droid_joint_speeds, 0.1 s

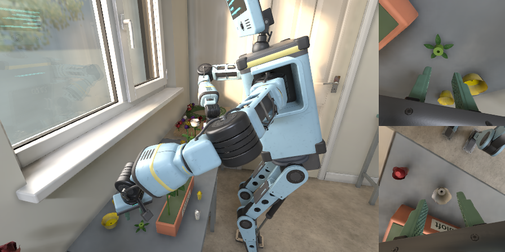R joints 109 10 -125 120 -109 60 -108, 288 -37 56, 0 -1 -100, -68 73 0, 50. L joints 91 75 -101 80 108 -47 -52, 466 526 56, 24 -24 -94, 72 69 1, 36. Torso joints 465. Base. Camera 135 946 590, 26 -89 -39, -96 -27 -3

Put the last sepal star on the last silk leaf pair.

[0.00, 0.00, 0.00, 0.00, 0.00, 0.00, 0.00, 0.54, -0.12, 0.11, 0.00, 0.00, 0.11, 0.08, -0.20, 0.67, 0.000, 0.000, 0.000, 0.00]
